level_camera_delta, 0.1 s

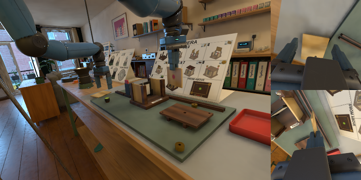R 154 82 559, 0 100 0, 94 0 34, 4. L -215 184 787, 0 100 0, 81 0 -59, 92. Base. Camera 240, -3 28 96, 99 11 0

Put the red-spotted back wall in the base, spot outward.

R489461504500534500496 L500500500 B500500500
